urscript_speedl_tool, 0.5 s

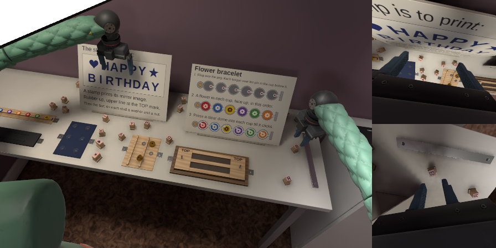R 486 831 608, -1 100 0, 27 0 -96, 36. L -267 698 858, 0 100 0, 97 0 -24, 110. Camera 1724, 2 78 63, 100 -3 0

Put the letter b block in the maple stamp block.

speedl(in_tool([0.006, -0.004, 0.016, 0.00, 0.00, -0.01]), a=5) # right
rq_move(172) # right
speedl(in_tool([-0.001, -0.001, -0.001, 0.00, 0.00, 0.00]), a=5) # left
rq_move(0) # left
